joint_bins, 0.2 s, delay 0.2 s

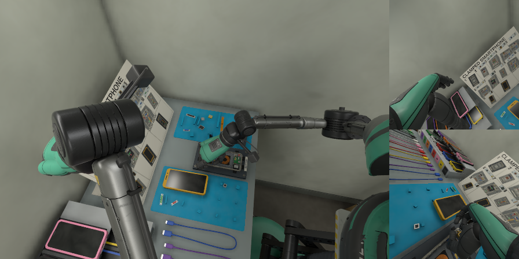R joints 10 44 -17 115 53 -65 -12, 443 -191 891, 2 2 -100, 75 66 2, 7, tips 18 31 107, 18 64 108, 6 43 74, -9 40 66, -21 39 60. L joints 90 9 -46 70 39 -103 39, 603 40 1253, 0 0 -100, -100 0 0, 96, tips 15 12 123, 21 -106 124, 4 -106 125, -13 -107 122, -28 -104 102. Torso joints 323. Base. Camera 377 127 1617, 20 -51 -84, -94 -35 -1

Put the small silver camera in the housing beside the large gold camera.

138 130 116 125 147 114 92 19 128 128 128 128 128 128 128 128 128 128 128 128 128 128 128 128 128 128 128 128 128 128 255 128 128 128 128 128 128 128 128 128 128 128 128 128 128 128 128 128 128 128
